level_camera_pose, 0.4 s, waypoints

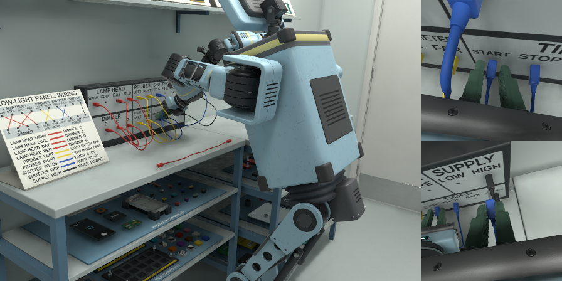R -69 257 1884, -50 78 37, 59 0 81, 11. L -208 403 1780, -71 64 29, 56 26 79, 21. Base. Camera 1338, 1 27 96, 100 -5 0
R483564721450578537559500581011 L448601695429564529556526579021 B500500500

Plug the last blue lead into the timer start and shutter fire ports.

R482565720450578537559500581000 L466584686429564528554526580021
